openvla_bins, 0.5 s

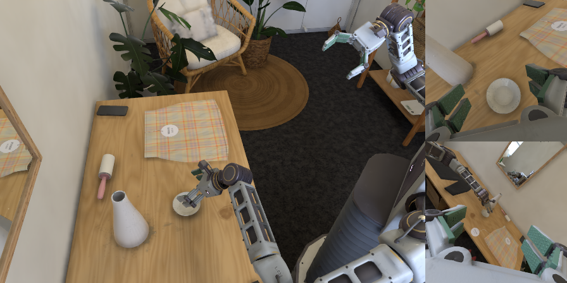R 397 -258 1004, -81 59 3, -57 -80 20, 112. L -86 170 1135, -71 26 66, 35 -67 65, 112. Camera 1070, 1 -69 -72

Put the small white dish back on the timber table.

128 128 128 128 128 128 255 126 128 129 128 128 128 255
